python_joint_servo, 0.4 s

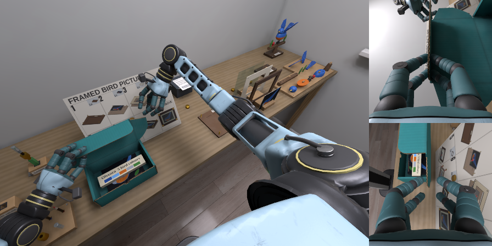R joints 52 27 -25 64 77 -100 18, 576 -181 216, -3 63 -77, 100 1 -3, 24, tips 19 -20 131, 19 20 131, -19 20 131, -19 -19 131. L joints 47 56 -83 103 64 26 -8, 531 77 214, 64 -76 6, 8 -1 -100, 0, tips 18 4 130, 19 -8 130, -19 -7 131, -19 5 130. Torso joints 761. Base. Head -34 49. Camera 117 -44 658, 54 -37 -75, -56 -83 0
right.servo_j([0.914, 0.465, -0.435, 1.117, 1.350, -1.738, 0.320])
right.gripper.move(0.024)
right.move_thumb(0.019, -0.020, 0.131)
right.move_index(0.019, 0.020, 0.131)
right.move_middle(-0.019, 0.020, 0.131)
right.move_ring(-0.019, -0.019, 0.131)
left.servo_j([0.816, 0.981, -1.457, 1.805, 1.110, 0.454, -0.142])
left.gripper.move(0.000)
left.move_thumb(0.018, 0.004, 0.130)
left.move_index(0.019, -0.008, 0.130)
left.move_middle(-0.019, -0.007, 0.131)
left.move_ring(-0.019, 0.005, 0.130)
torso.move(0.761)
base.move(0.000, 0.000, 0.000)
head.move(-0.600, 0.851)

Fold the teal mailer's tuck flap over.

right.move_ring(-0.019, -0.020, 0.131)
left.servo_j([0.811, 0.987, -1.440, 1.820, 1.139, 0.413, -0.150])
left.move_thumb(0.018, 0.006, 0.130)
left.move_index(0.019, -0.010, 0.130)
left.move_middle(-0.019, -0.009, 0.131)
left.move_ring(-0.019, 0.007, 0.130)
